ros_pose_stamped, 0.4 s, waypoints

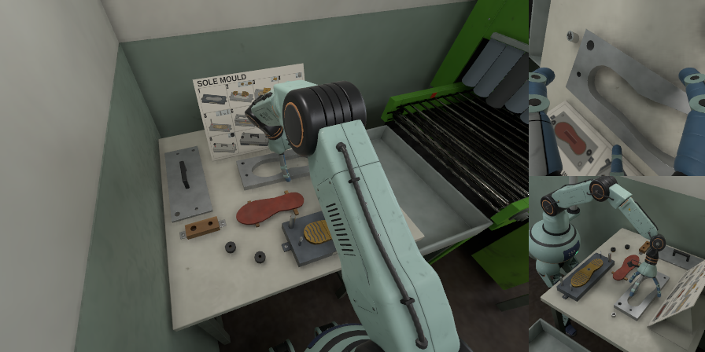R 603 -112 899, -1 -47 -88, 4 88 -47, 142, tips 0 -95 138, 82 47 139, -82 48 139. Base. Head -19 50. Camera 45 185 1526, 61 -21 -76, -32 -95 0
pose: {position: {x: 0.6026, y: -0.1116, z: 0.8990}, orientation: {x: 0.019, y: 0.970, z: -0.242, w: 0.001}}
gripper: {position: 0.1421}
thumb: {thumb_x: 0.0000, thumb_y: -0.0949, thumb_z: 0.1385}
index: {index_x: 0.0821, index_y: 0.0474, index_z: 0.1387}
middle: {middle_x: -0.0824, middle_y: 0.0477, middle_z: 0.1388}
base: {forward: 0.0000, left: 0.0000, turn_left: 0.000}
head: {pan: -0.325, tilt: 0.869}

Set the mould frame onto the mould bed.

pose: {position: {x: 0.6026, y: -0.1124, z: 0.8782}, orientation: {x: 0.019, y: 0.970, z: -0.242, w: 0.002}}
index: {index_x: 0.0820, index_y: 0.0473, index_z: 0.1388}
middle: {middle_x: -0.0823, middle_y: 0.0477, middle_z: 0.1389}
